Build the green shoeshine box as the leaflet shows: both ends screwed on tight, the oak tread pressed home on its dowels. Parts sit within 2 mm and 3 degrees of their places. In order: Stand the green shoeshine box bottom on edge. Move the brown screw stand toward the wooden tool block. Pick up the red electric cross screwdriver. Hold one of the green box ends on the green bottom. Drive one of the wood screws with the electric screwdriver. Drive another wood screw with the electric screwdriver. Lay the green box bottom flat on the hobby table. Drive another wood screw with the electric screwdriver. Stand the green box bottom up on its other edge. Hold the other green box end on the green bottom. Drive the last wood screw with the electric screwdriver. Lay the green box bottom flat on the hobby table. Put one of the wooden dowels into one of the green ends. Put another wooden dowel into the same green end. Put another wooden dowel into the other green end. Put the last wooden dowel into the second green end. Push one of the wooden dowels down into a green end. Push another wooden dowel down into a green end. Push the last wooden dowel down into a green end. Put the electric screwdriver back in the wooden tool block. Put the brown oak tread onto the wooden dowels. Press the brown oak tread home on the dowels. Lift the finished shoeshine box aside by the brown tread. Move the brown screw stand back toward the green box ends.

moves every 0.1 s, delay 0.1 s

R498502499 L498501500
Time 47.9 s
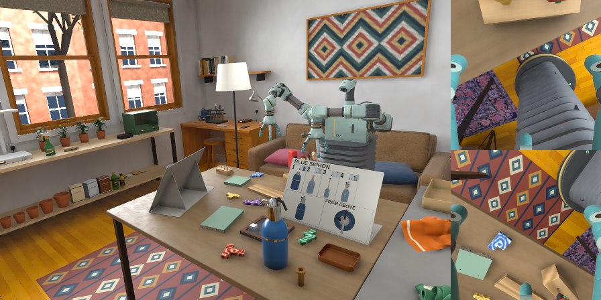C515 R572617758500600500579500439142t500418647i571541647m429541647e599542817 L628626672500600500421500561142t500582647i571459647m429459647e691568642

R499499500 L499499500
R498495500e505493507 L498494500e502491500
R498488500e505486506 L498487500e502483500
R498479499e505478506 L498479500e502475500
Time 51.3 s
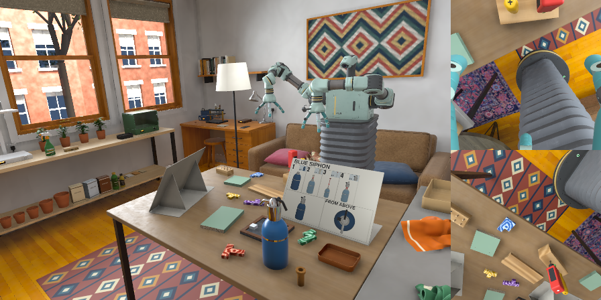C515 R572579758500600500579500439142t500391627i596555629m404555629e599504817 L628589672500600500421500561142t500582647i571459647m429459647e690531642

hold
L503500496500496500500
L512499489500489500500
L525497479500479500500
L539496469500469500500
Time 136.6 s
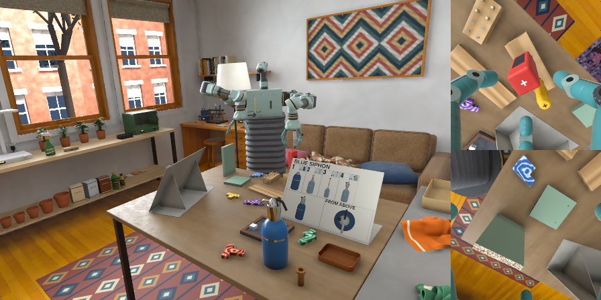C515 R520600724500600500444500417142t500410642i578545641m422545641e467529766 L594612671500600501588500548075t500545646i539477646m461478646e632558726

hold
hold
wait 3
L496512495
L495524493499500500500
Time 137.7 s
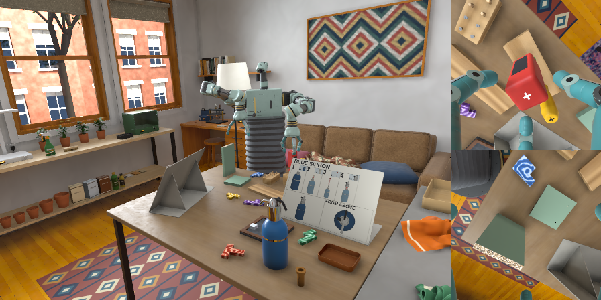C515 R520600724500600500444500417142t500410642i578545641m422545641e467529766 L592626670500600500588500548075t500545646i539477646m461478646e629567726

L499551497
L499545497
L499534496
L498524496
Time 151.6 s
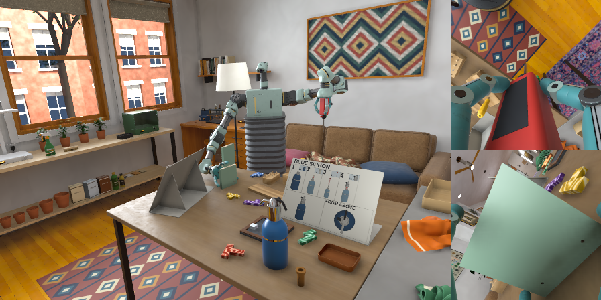C515 R494660688566500425500600500142t500413644i581546640m420545640e476622784 L653573717500600500588501547040t500526645i526485645m476486645e696539763

Rt500498499 Lt500464478
R496505497
R492503502
R487501507t500504502i497498502m505497503
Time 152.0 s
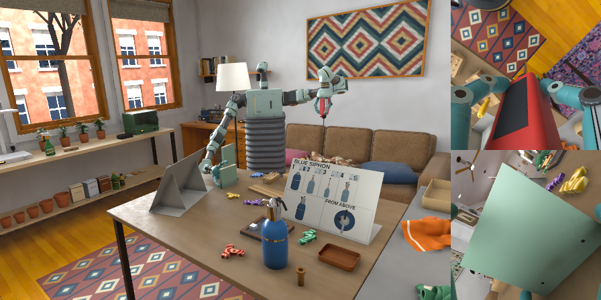C515 R493660688566500425500600500142t500410642i578545642m422545642e475622784 L653573717500600500588501547040t500526645i526485645m476486645e696539763

R482495516501499500500t500512504i490494504m512493504
R479489520503499502500t500511504i490494504m512493504
R482481518508499507500
R487474512514499512500t500503501i490494502m511494501
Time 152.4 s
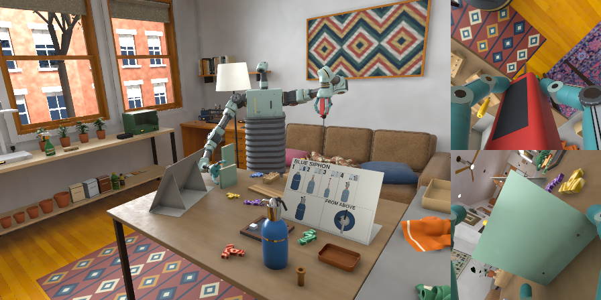C515 R488657693566502425499600502141t500421646i569540646m433539646e465622795 L653573717500600500588501547040t500526645i526485645m476486645e696539763

R492470507518499515500t500503500i488493501m511494500
R495468504520500517500t500505500i489494500m510494500
R497466503522500518500t500510500i490495500m509494500
R497464503523500519500t500510500i490494500m510494500
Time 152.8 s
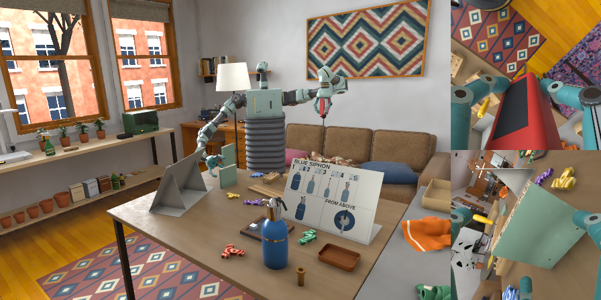C515 R486648696564529429481596521119t500426647i556533647m445532647e448607802 L653573717500600500588501547040t500526645i526485645m476486645e696539763

R496464502524500520500t500509500i490494500m510494500e464418490
R497468501525500521500t500508500i490494500m510495500
R498472498527501522500t500509500i490494500m510494500
R501477493529501524500t500509500i490494500m510494500 Li449525452
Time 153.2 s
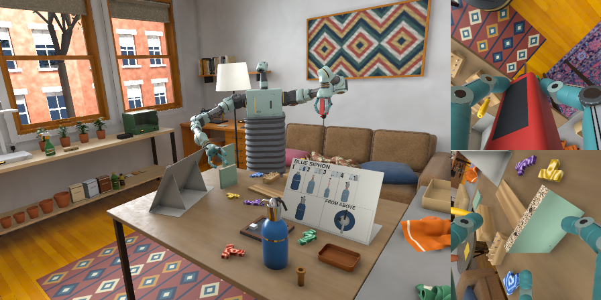C515 R486637698554560441459580544093t500439647i545526647m456525647e440582794 L653573717500600500588500547040t500526645i526485645m476486645e696539763

R505482486533501527500t500510500i490494500m509495500
R510491478535501530500t500510500i496498500m505498500
R516501472537501532500t500509500i496498500m503498500
R519508470534501530500t500511500i497499500m502499500
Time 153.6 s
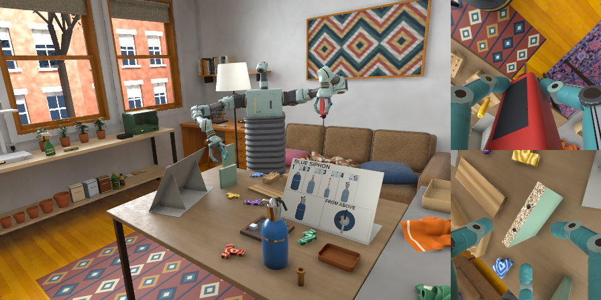C515 R488633695531590468440544567070t500451647i536520647m466520647e452566772 L653573717500600500588500547040t500526645i526485645m476486645e696539763

R518510473529500526500t500504500i494496499m506496499
R514508479521500519500t500518496i476486491m524486491
R509506487t500502499i498499499m502499499
Rt500501500i506504501m493504501
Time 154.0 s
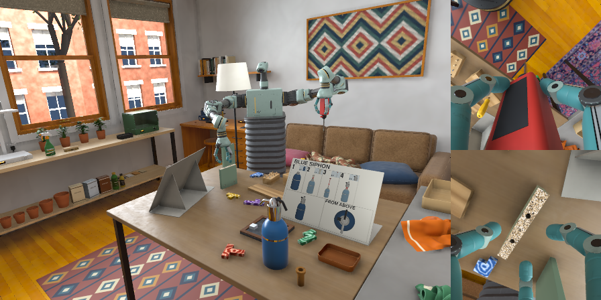C515 R493635688503600497433504575040t500465645i522512643m479512643e477562753 L654573717500600500588500547040t500526645i526485645m476486645e696539763

R500503497502500501500i512507504m487508504
Rt500499501
Lt500465479m550523455
R500504497
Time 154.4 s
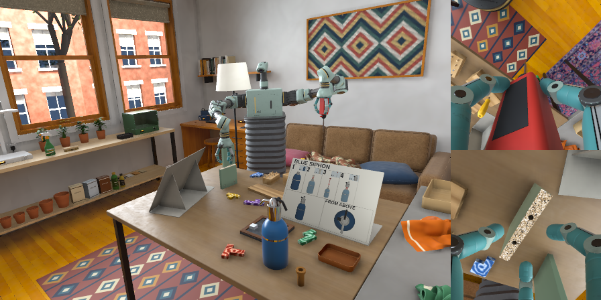C515 R493635688501600500433501575059t500462646i532519647m468519647e480562752 L653573717500600500588501547040t500526645i526485645m476486645e696539763

R499513498
R498524499501501500500t500503500i497498500m503498500
R497535500i497498499m503498499
R497540499t500508498i490494497m510494497
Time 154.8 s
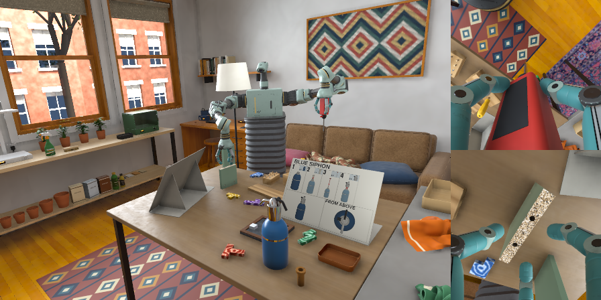C515 R493640688500600500434500575056t500464647i531518647m469518647e480566752 L653573717499600500588501547040t500526645i526485645m476486645e696539763

R498544498t500501500i499499500m502499500
R498544496t500507498i492495498m508495498
R499542496t500499501i503502502m497501502
R498539496499500501500
